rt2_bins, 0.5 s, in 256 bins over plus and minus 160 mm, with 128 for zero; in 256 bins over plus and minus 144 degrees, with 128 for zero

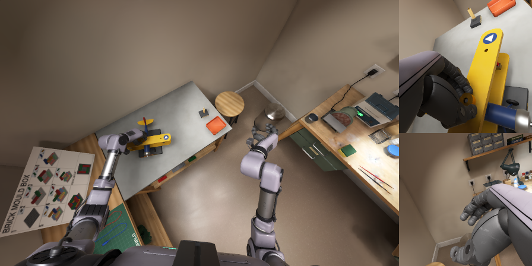R 484 -263 412, 83 7 -56, 22 -96 20, 46, tips 15 16 124, 23 77 126, 5 78 125, -14 78 122, -34 78 109. L 451 394 160, -2 0 -100, -84 54 2, 18, tips 16 -30 123, 22 -62 125, 5 -64 125, -12 -41 58, -27 -38 52. Base. Camera 216 4 984, 36 3 -93, 8 -100 0

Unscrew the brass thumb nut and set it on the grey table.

0 128 128 128 128 128 128 132 128 128 128 128 128 128 128 128 128 128 128 128 128 128 128 129 128 128 128 128 182 248 128 128 128 128 128 128 128 128 128 128 127 127 128 128 128 128 128 128
